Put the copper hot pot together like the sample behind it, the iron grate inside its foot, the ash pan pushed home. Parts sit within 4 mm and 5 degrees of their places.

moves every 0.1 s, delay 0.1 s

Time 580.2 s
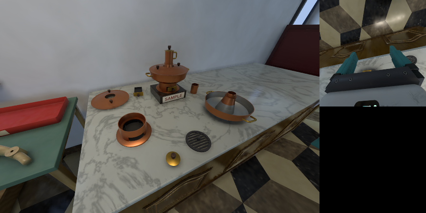C536 R628570301500600500407500464094e648525219

hold
R500498500
R500494500e500494500
R500488500e500488500
R500482500e500482500
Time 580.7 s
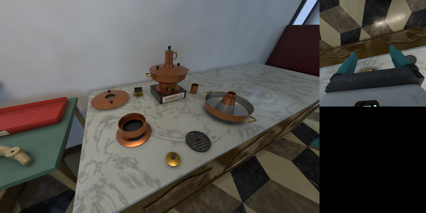C536 R628570302500600500407500464094e648526219

R500478500e500479500
R500473500e500476500
R500473500e500476500
R500476500e500477500
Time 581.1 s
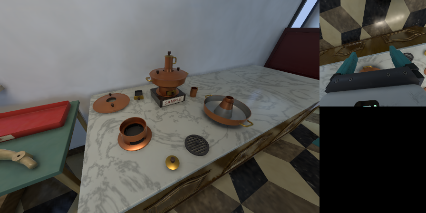C536 R628569302500600500407500464094e648526219

R500479500e500478500
R500479500e500478500
R500478499e500478500
R500476499e500477500
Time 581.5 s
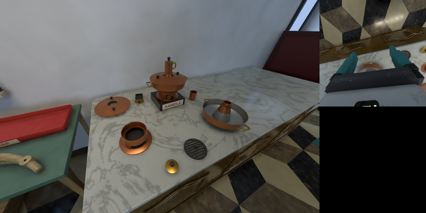C536 R628569302500600500407500464094e648525219

R500476500e500477500
R500478500e500478500
R500479500e500479500
R500480500e500479500
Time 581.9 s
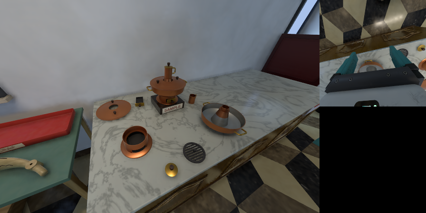C536 R628569301500600500407500464094e648525219

R500479500e500479500
R500479500e500479500
R500478500e500479500
R500479500e500480500
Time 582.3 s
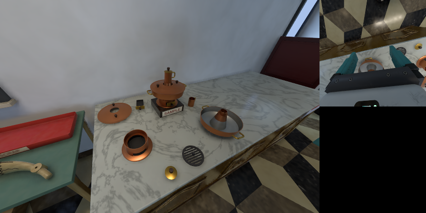C536 R628569301500600500407500464094e648525219

R500482500e500482500
R500488500e500485500
R500494500e500490500
Re500496500
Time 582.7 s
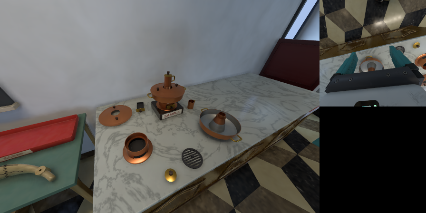C536 R628569302500600500407500464094e648525219

hold
hold
hold
hold
B503501500
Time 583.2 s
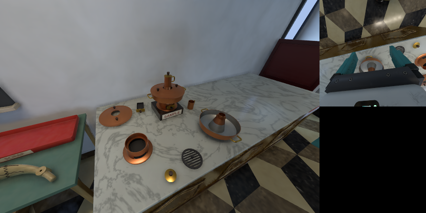C536 R628570302500600500407500464094e648524219

B508503500
R499499500 B513504500
B518506500
B522507500
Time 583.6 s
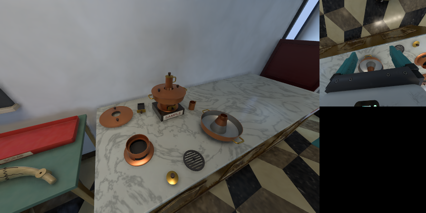C536 R628570301500600500407500464094e648524218

B527509500
B531510500
B534511500
B537512500
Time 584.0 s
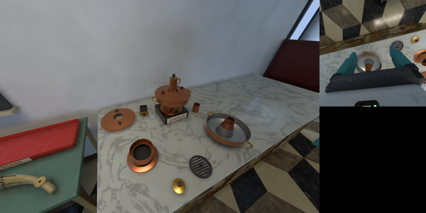C536 R628570301500600500407500464094e649524217

B540513499
B543514499
B544514500
B544514500
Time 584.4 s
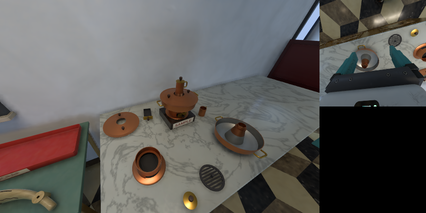C536 R628570301500600500407500464094e649524217

B545515500
B545515500
B544514500
B542514500
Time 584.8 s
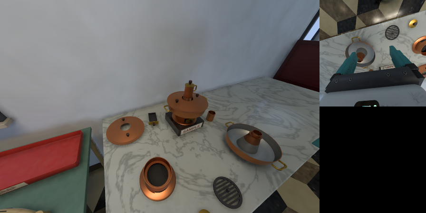C536 R628570301500600500407500464094e649524217

B540513500
B538512500
B535511500
B531510500
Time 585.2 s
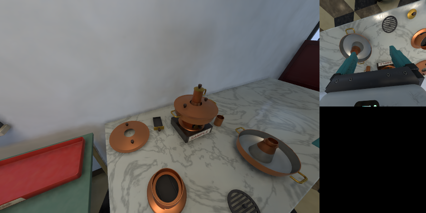C536 R628570301500600500407500464094e649524217

B527509500
B523508500
B518506500
B513504500
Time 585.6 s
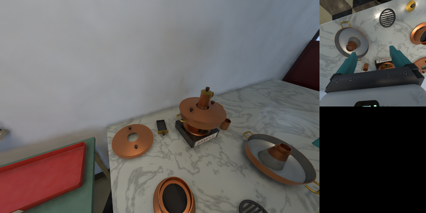C536 R628570301500600500407500464094e649524218

B509503500
hold
hold
hold
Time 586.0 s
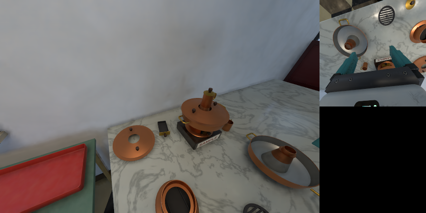C536 R628570301500600500407500464094e648524219

hold
R497512496500502500460
R493525490500505500460
R489538485500512500460
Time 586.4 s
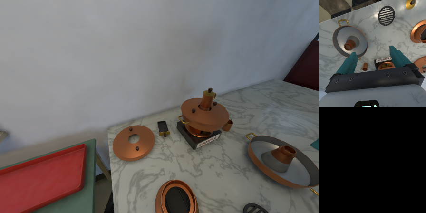C536 R627573300500600500406500466094e648525218

R487545482500518500500
R485549480500524500460
R484550479500528500460e497529482
R484550478500530500467e495531482
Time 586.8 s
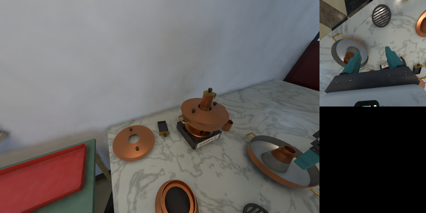C536 R622592293500600500400500494066e648537212

R485550479500531500500e493536482
R485550480501533500500e490540481
R485550479501533500500e487541480
R485550479500532500500
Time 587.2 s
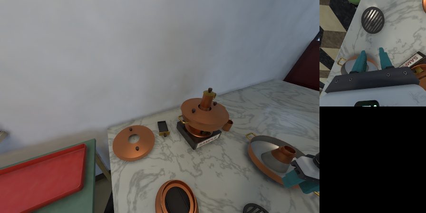C536 R615613284500600500408500539038e645551204

R486550480500531500500
R487551482500529500500
R488551483500526500500
R489547487500520500500
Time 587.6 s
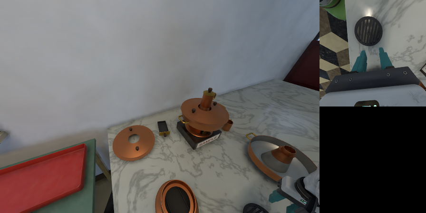C536 R610635276500600500433500575038e637569195

R492541490500514500500
R496531494500508500500
R499521497
R500510499
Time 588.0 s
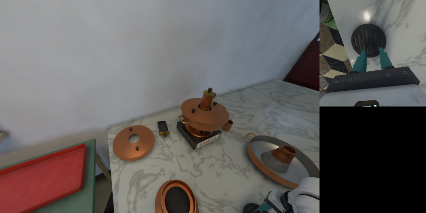C536 R607651272500600500448500586038e629581190

hold
R500500500
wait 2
R499505493
R498511487
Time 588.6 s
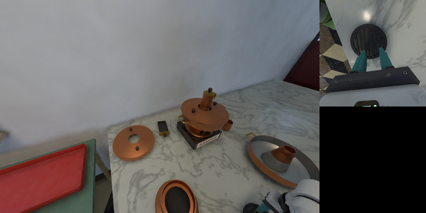C536 R607652272500600500448500585038e628582190

R499518489
R500522495500500499462
R500521498
R500516499500500500500
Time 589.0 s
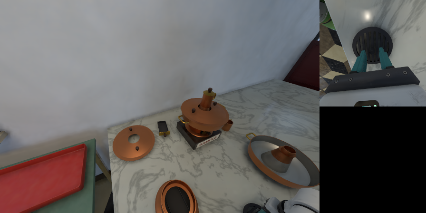C536 R607659268500600500448500585038e626584187

R500508500
R500502500
hold
R500500500
